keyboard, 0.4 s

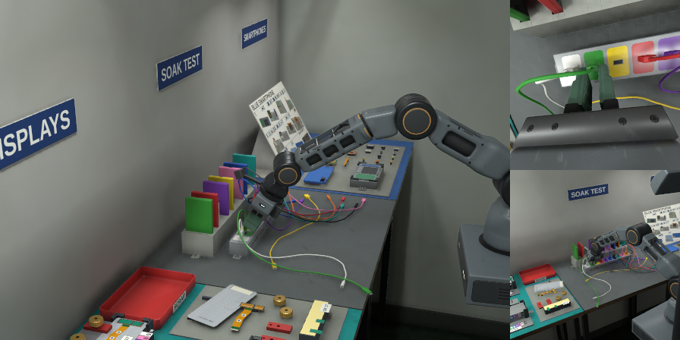R -8 730 1619, -47 87 15, 31 1 95, 13. Base. Camera 802, 0 34 94, 100 0 0

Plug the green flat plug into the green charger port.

> f12 w1 l1 x13
